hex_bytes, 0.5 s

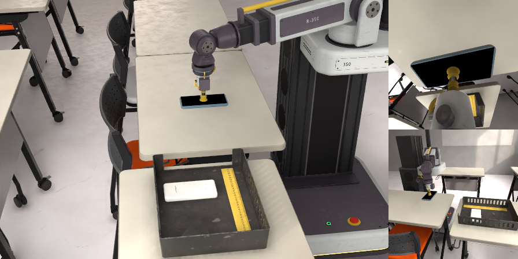R 14 811 1531, 0 100 0, 99 0 11, 0. Camera 1627, -1 51 86, 100 2 0

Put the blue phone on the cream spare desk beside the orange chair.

B7989BAD5800800800FFF
